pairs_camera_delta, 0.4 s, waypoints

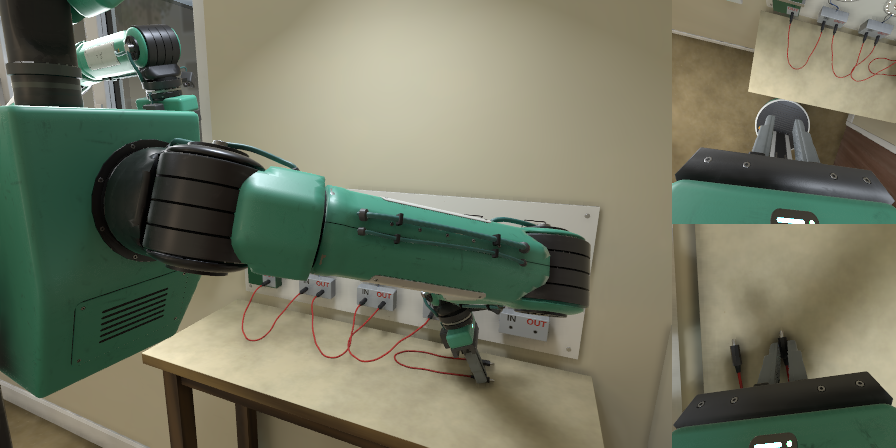R 306 318 895, 39 92 6, -35 21 -91, 11. L -311 -128 840, 7 91 41, 92 10 -39, 26. Camera 532, 0 -97 -23

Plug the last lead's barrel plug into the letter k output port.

R: position x=+1 y=-25 z=-12 rotation rx=+0.0 ry=-0.5 rz=-0.1 grip=-11 | L: position x=+0 y=+0 z=+0
